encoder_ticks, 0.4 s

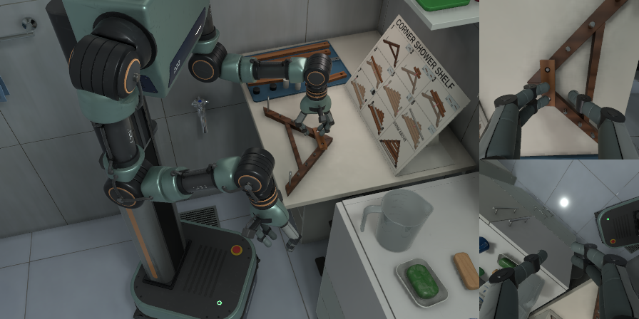R joints -10 2 127 -1 -103 -161, 399 -254 164, 24 -5 -97, -92 32 -25, 36, tips 0 -27 145, 12 26 147, -12 26 147. L joints -4 -4 103 -4 -98 21, 401 223 57, 2 1 -100, -92 -38 -2, 28, tips 0 22 145, 12 -22 147, -12 -22 147. Torso joints 904. Base. Camera 507 -802 1098, -21 62 -75, 96 27 -5
1938,2066,3496,2032,872,215,36,0,-27,145,12,26,147,-12,26,147,2002,2007,3221,1999,936,2292,28,0,22,145,12,-22,147,-12,-22,147,904,0,0,2048

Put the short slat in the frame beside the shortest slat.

1937,2068,3495,2033,874,216,36,0,-27,145,12,26,146,-12,26,146,1999,2171,3227,2167,935,2149,28,0,23,145,12,-22,147,-12,-22,147,905,0,0,2048
